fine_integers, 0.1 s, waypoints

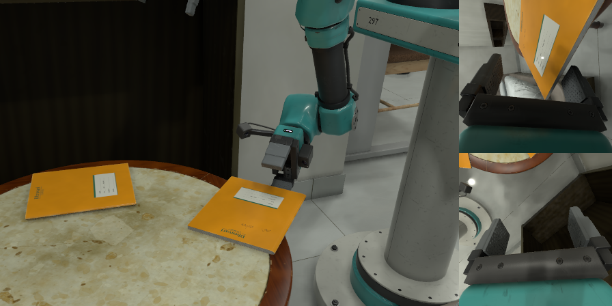R 636 -239 834, 33 15 -93, 80 -57 20, 94. L 527 59 552, 69 62 -38, -29 -25 -93, 94. Camera 915 674 973, -38 -81 -45, -91 42 3
63559,-23880,83371,26937,14503,5713,9400,52651,5859,55156,-18213,8186,-5393,9400

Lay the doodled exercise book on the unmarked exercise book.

63559,-23885,83366,26940,14500,5711,9400,54153,7217,55084,-18322,8285,-5362,9400
